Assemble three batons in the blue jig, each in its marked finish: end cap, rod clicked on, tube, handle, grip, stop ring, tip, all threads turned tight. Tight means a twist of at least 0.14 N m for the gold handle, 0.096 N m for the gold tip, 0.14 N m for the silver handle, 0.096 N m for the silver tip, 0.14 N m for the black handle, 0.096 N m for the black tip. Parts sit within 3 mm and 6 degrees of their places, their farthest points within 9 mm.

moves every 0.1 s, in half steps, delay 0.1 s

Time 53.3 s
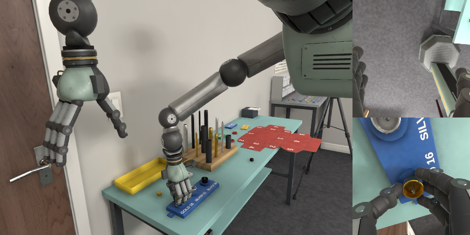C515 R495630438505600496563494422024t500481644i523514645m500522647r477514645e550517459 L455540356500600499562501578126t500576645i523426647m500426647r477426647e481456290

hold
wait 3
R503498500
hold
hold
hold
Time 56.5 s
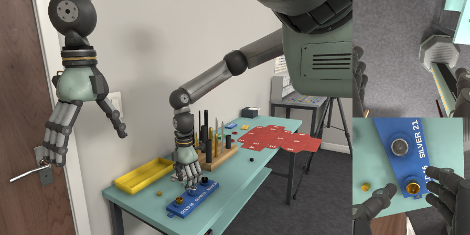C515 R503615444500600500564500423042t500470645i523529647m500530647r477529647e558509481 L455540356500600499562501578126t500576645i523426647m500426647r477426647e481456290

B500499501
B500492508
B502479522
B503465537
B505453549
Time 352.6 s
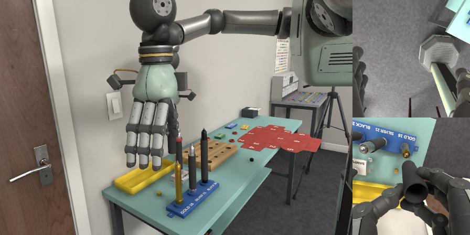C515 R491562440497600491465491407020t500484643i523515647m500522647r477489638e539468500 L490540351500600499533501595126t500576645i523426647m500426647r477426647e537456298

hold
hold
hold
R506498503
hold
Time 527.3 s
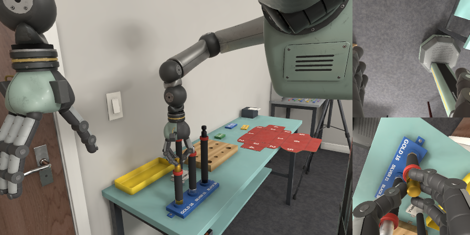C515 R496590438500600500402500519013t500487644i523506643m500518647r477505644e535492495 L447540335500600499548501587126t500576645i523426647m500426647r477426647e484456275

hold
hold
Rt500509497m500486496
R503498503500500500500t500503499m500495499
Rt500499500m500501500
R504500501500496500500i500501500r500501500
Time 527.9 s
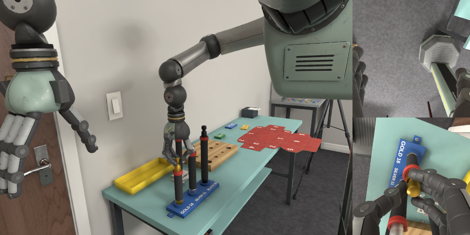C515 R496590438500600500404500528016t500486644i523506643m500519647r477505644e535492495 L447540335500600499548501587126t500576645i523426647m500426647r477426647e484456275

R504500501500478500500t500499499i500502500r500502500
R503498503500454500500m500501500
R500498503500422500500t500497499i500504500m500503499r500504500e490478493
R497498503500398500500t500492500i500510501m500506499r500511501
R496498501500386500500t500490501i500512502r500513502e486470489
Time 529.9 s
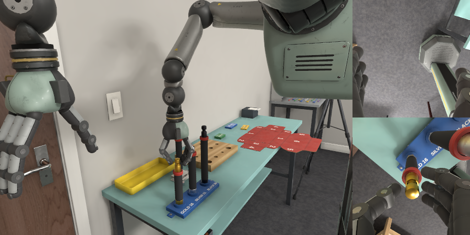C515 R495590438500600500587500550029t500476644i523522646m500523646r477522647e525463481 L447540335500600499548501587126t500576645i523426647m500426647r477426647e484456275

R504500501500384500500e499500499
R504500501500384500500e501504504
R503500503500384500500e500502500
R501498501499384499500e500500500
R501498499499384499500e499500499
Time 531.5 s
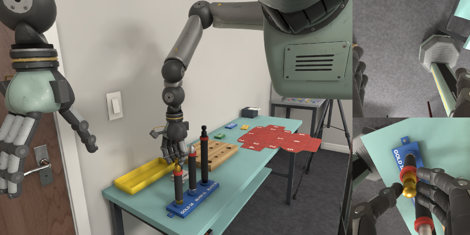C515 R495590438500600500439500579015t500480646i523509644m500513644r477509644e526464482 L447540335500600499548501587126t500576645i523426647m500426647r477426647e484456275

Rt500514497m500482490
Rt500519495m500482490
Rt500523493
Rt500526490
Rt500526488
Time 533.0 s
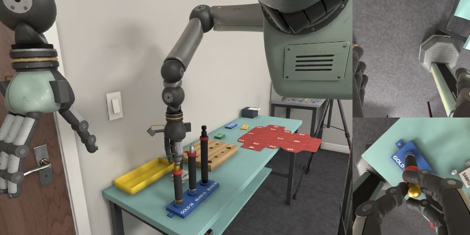C515 R495590438500600500488500599013t500488645i523498639m500518645r477498639e528470486 L447540335500600499548501587126t500576645i523426647m500426647r477426647e484456275

R500498503500596500500
R501498501500596500500
R501498501501596501500e504522510
R501498504501596501500
R501498504500598500500
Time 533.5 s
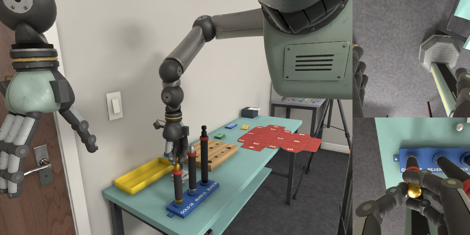C515 R494590439500600500571500570013t500488645i523498639m500518645r477498639e530477490 L447540336500600499549501587126t500576645i523426647m500426647r477426647e484455275

R501498504500596500500
R503498503500574500500
R503498503500548500500
R501498501500536500500
R503498500501534501500
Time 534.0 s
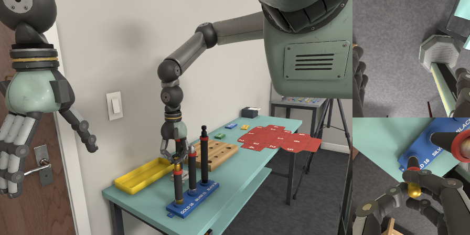C515 R494590439500600500600500509012t500488645i523498639m500518645r477498639e532482492 L447540336500600499549501587126t500576645i523426647m500426647r477426647e484455275

R504498501501534501500
R503498503499532501500
R503498503499532501500
R503498503500530500500
R504498501500532500500e499502499
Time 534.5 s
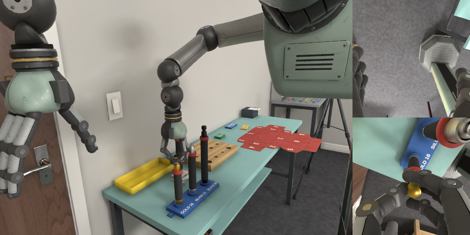C515 R494590440500600500598500478012t500488645i523498639m500518645r477498639e533485493 L447540336500600499548501587126t500576645i523426647m500426647r477426647e484455275

R504498501501532501500
R504498501501532501500
R504498501500532500500
R503498503499532501500
R503498503499530501500
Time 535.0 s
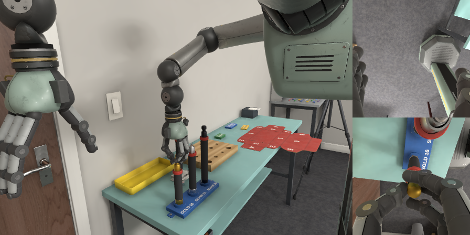C515 R494591440500600500587500450012t500488645i523498639m500518645r477498639e534486494 L447540335500600499548501587126t500576645i523426647m500426647r477426647e484456275

R503498500500492500500
hold
R503498500
hold
hold
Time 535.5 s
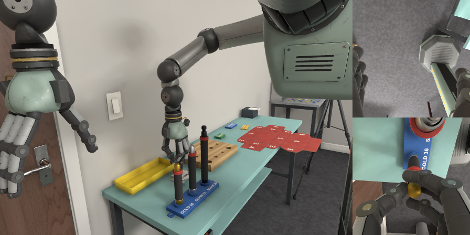C515 R494590440500600499587499450012t500488645i523498639m500518645r477498639e534486494 L447540335500600499549501587126t500576645i523426647m500426647r477426647e484456275

R503498503500506500500
R504498501500510500500
R503498500501512501500
R503498500501514501500
R503498500500514500500
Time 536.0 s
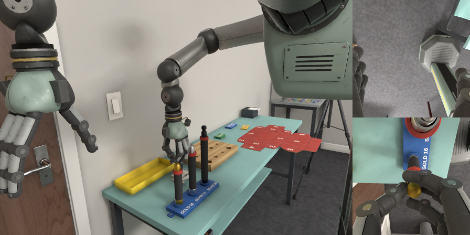C515 R494590440500600500583500444012t500488645i523498639m500518645r477498639e534487494 L447540336500600499549501587126t500576645i523426647m500426647r477426647e484456275

R503498503500514500500
R503498503500514500500
R503498503500514503500
R504498501500512503500
R503498500500508500500
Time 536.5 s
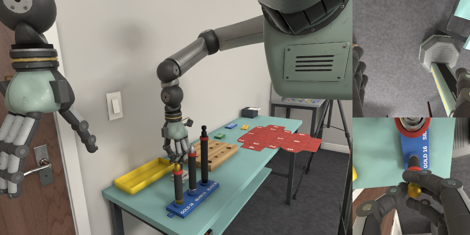C515 R494590440500600500575500434013t500488645i523498639m500519645r477498639e534488495 L447540335500600499548501587126t500576645i523426647m500426647r477426647e484456275

hold
R503498500500504500500
R504498501501506501500
R503498503501506501500
R503498503500506500500
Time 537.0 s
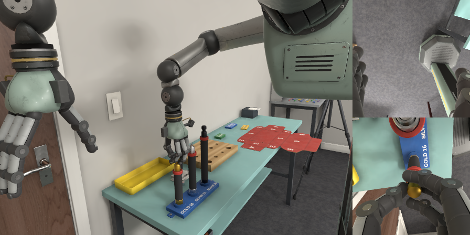C515 R494590440500600500572500430013t500488645i523498639m500519645r477498639e534488494 L447540335500600499548501587126t500576645i523426647m500426647r477426647e484456275

hold
R503500500500504500500
R503500500500506500500
R503498500501506501500
R503498500500498500500
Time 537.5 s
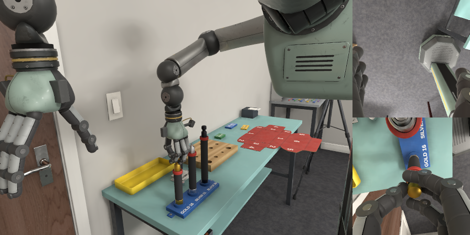C515 R494590440501600500569499427013t500488645i523498639m500519645r477498639e534489494 L447540336500600499548501587126t500576645i523426647m500426647r477426647e484456275

hold
hold
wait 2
Rt500498500m500483494
R503500503500502500500t500499500m500496499
Ri500501500m500501500r500501500
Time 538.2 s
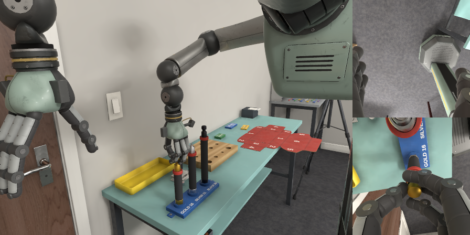C515 R494590440501600499570499429014t500486646i523498639m500518645r477498639e534489494 L447540335500600499549501587126t500576645i523426647m500426647r477426647e484456275

hold
Rt500502499i500502500m500502500r500502500
R503496500t500501499m500501500
R503486500t500497499i500504501m500503500r500504501
R500470503500498503500t500490499i500513504m500509500r500513504e496466501
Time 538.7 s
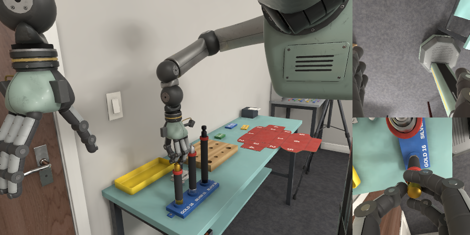C515 R494590440501600499570499428018t500486645i523500639m500521645r477499639e534488494 L447540336500600499548501587126t500576645i523426647m500426647r477426647e484456275

R492450511500496503500t500487500i500519506m500514501r500519506e493444501
R482440524500492500500t500491500i500518505m500510501r500518505e500446506 Le497494503
R466460548499490499500i500513504m500504501r500513504e504466510
R455492571499490499500m500499500r500508502
R461524588500488500500i500504501m500497500
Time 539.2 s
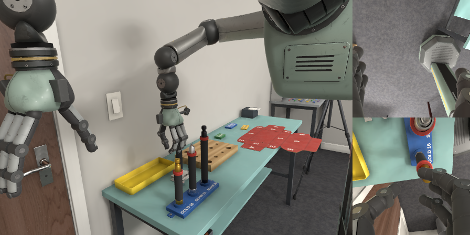C515 R488580448501600499574499433041t500475645i523521646m500533646r477521646e535477497 L447540335500600499549501587126t500576645i523426647m500426647r477426647e484456275

R475540596500486500500m500497500
R513552595500486500500i500502500m500497500
R551562590501486501500m500497500
R577572579501486501500m500497500
R578578560500486503500m500497500
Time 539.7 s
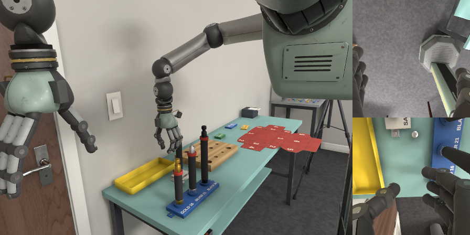C515 R490594473501600500582499443037t500474645i523524646m500529646r477523646e546484507 L447540336500600499549501587126t500576645i523426647m500426647r477426647e485456275

R555588538500488503500m500497500
R528594517500488500500m500497500
R510588504500490500500m500497500
R501574499501492501500
R503552500
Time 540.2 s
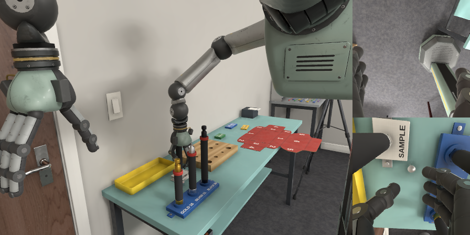C515 R499619480500600500588500453032t500474645i523524646m500525646r477523646e549497506 L447540336500600499548501587126t500576645i523426647m500426647r477426647e484456275

R504528501
R504512501
R503502500
hold
hold
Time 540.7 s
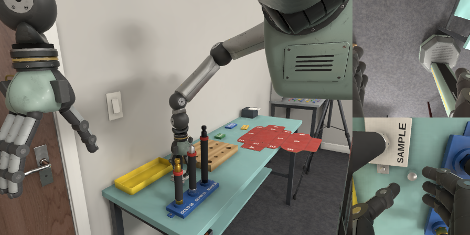C515 R500624480500600500588500453032t500474645i523524646m500524646r477523646e549500505 L448540336500600499549501587126t500576645i523426647m500426647r477426647e484456275

hold
hold
R503506500i500499500m500499500
R503514497
R504526493
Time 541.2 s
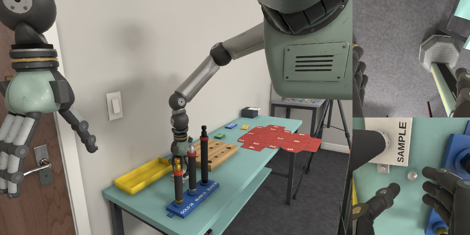C515 R499625480500600501588500453032t500474645i523524646m500524646r477523646e548501504 L447540336500600499548501587126t500576645i523426647m500426647r477426647e484456275

R504536493
R503540497
R503540500
R503530500
R504520499
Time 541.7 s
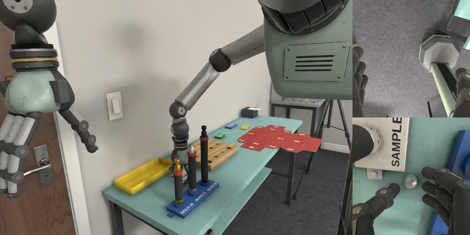C515 R500635478500600500588500453031t500474645i523523646m500523646r477523646e547508500 L447540335500600499548501587126t500576645i523426647m500426647r477426647e484456275

R501508501
hold
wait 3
R504500501t500501500i500499500m500499500r500499500
R506502500t500505500i500495500m500496500r500495500
Rt500508500i500492500m500492500r500492500
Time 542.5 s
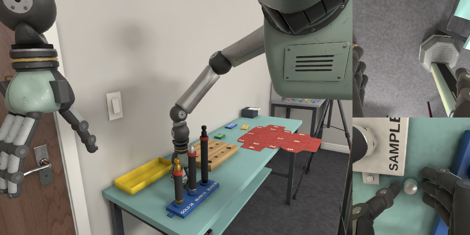C515 R500636478500600500588500453029t500475645i523522646m500522646r477523646e547509500 L447540335500600499548501587126t500576645i523426647m500426647r477426647e484456275

Rt500503500i500501500m500500501r500500501
Rt500505499i500499500m500498500r500498500
Rt500508497i500496499m500496499r500496499
Rt500510497i500494499m500495499r500495499
R503498500
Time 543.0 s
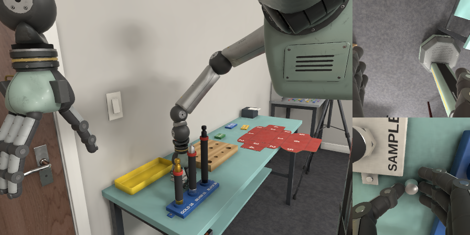C515 R500636478500600500588500453017t500484643i523516646m500518646r477516646e547509500 L447540335500600499548501587126t500576645i523426647m500426647r477426647e484456275

R501488501i500497499m500494498r500497499
R501472501i500497499m500493498r500498499
R503444500m500492498r500498500
R503416500e504442527
R501388499500498500500i500499500r500499500
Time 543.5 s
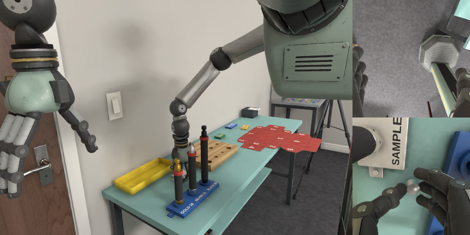C515 R500625478500600500588501453016t500485643i523512645m500518647r477513645e548501504 L447540336500600499548501587126t500576645i523426647m500426647r477426647e484456275

R500368497499496499500t500505499
R497364489499484499500r500499500
R491368480500466500500m500491497
R483386466500440500500t500506498i500499500r500499500
R478410453500418497500e464430476
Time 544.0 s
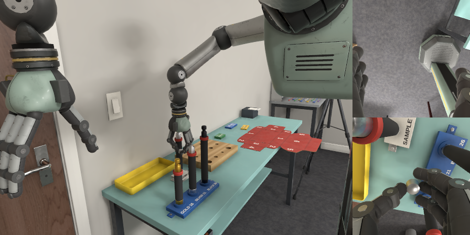C515 R498591474499600500598501478015t500485644i523512645m500518647r477512645e550479510 L448540336500600499548501587126t500576645i523426647m500426647r477426647e484456275

R477432446500406497500e456440465
R481448448499402499500i500499500m500490497r500499500e462450465
R493456453499400499500
R504460462500400500500
R518460470500398500500
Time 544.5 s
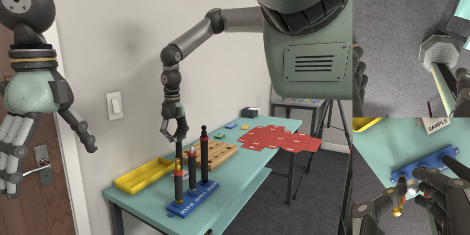C515 R494576461500600501576500565015t500485644i523511645m500518647r477511645e542465502 L447540335500600499548501587126t500576645i523426647m500426647r477426647e484456275

R530462476499400499500
R538464481497398500500e511454497
R548468488497400500500e518454501
R555474495500406500500
R557480500500414500500
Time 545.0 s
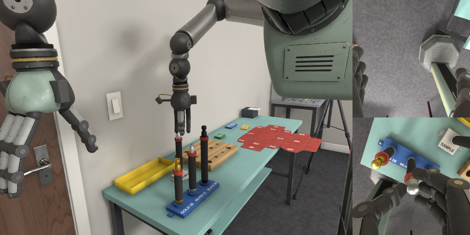C515 R504567456500600500493500600015t500485644i523510645m500518647r477511645e546452502 L447540335500600499549501587126t500576645i523426647m500426647r477426647e484456275

R551492503499428499500
R540504503499444499500
R527510501500462500500
R516510501500478500500
R507508501500490500500
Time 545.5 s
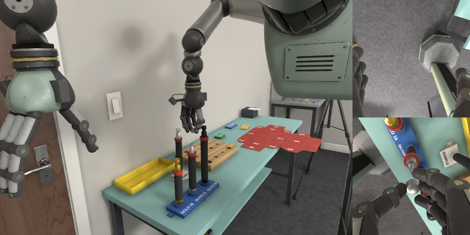C515 R513568457500600500447500585015t500485644i523510645m500518647r477511645e550451504 L447540336500600499549501587126t500576645i523426647m500426647r477426647e484456275

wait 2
R504498501500500500500
hold
R503502500
R501506499501500501500
R499510496503500503500
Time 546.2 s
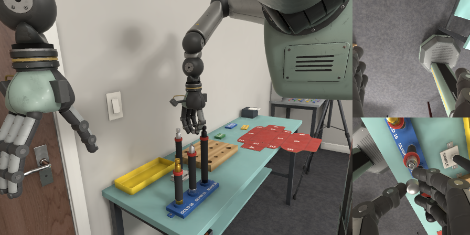C515 R513569457500600500447500585015t500485644i523510645m500518647r477511645e549451504 L447540336500600499548501587126t500576645i523426647m500426647r477426647e484456275

R496514496503500503500
R496518496504500504500
R496520496507500504500
R496520496506500503500
R496518496504500504500
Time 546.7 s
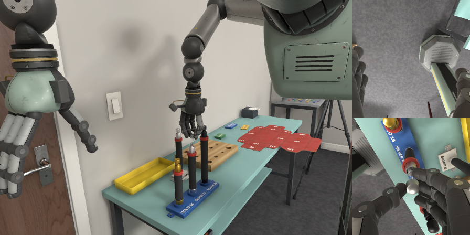C515 R511574455497600504447495585015t500485644i523510645m500518647r477511645e544455501 L447540336500600499548501587126t500576645i523426647m500426647r477426647e484456275

R499512496
R501506499501500501500
R503502500
hold
hold
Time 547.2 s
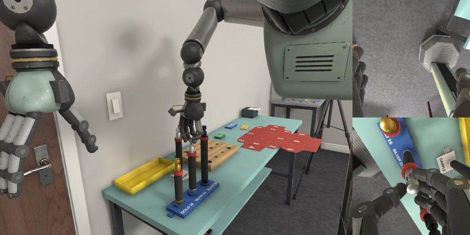C515 R510577455496600506447492584015t500485644i523510645m500518647r477511645e542456500 L447540336500600499549501587126t500576645i523426647m500426647r477426647e484456275

R503500500
R503504500t500505499m500489496
R504506501
R503506503e494500494
R501506501
R503506500
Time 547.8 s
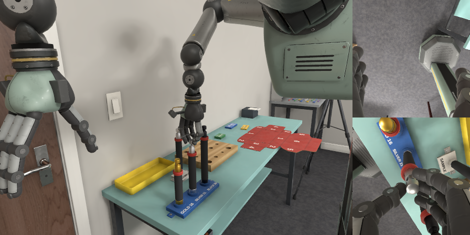C515 R510578455496600506447493584015t500485644i523510645m500518647r477511645e541457499 L447540336500600499549501587126t500576645i523426647m500426647r477426647e484456275

R504498501
hold
hold
hold
hold
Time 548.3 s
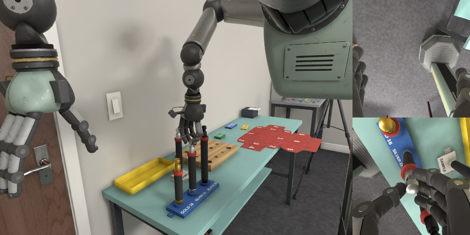C515 R510578455496600506447493584015t500485645i523510645m500517646r477511645e541456499 L447540336500600499548501587126t500576645i523426647m500426647r477426647e484456275

Rt500507498i500499500r500499500
R503500500
R503502500
R503506500
R504510501
R504510501
R503504503
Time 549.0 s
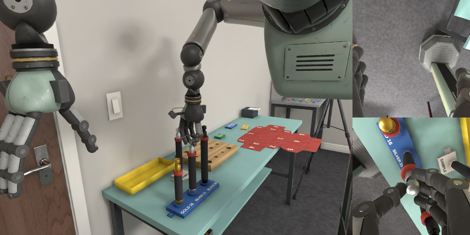C515 R510579455496600506447492584014t500486644i523510645m500518646r477510645e541458499 L447540335500600499548501587126t500576645i523426647m500426647r477426647e484456275

hold
R503500500
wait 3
Rt500511496i500497499m500487496r500497499
Rt500513494i500496498m500485495r500496498
Rt500513494i500496499r500496498
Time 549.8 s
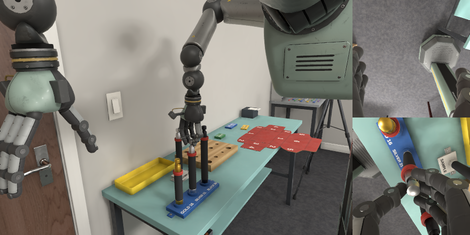C515 R510579455496600506447493584014t500487644i523508644m500518647r477508644e541457499 L447540335500600499548501587126t500576645i523426647m500426647r477426647e484456275

R504500501500504500500m500484495
R503500500500522500500t500512495e499514501
R500500500501544501500m500483494r500499500e501532510
R500500500501574501500
R499500501499602501500
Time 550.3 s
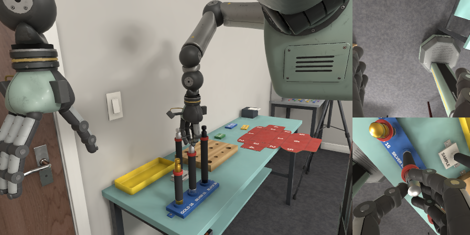C515 R510579454498600508478492597013t500488644i523505644m500518647r477506643e541462500 L447540335500600499548501587126t500576645i523426647m500426647r477426647e484456275

R497500503499612501500
R497500503500616500500
R497498503501616501500
R500500503501614501500
R501500504500616500500e507510510
